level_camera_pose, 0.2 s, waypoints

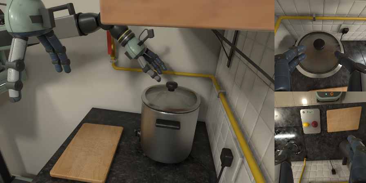R -194 146 354, 0 100 0, 20 0 98, 126, tips 0 -75 146, 12 74 147, -12 74 147. L 80 223 599, 70 69 -19, -26 0 -97, 68, tips 0 43 146, 12 -42 147, -12 -42 147. Camera 552, 1 44 90, 100 -2 0
R451536338500600500520500598126t500500500i500500500m500500500 L520556400570569481474500403068t500500500i500500500m500500500

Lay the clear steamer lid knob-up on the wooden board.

L528563398570569482474500403053t500492499i500508500m500508500
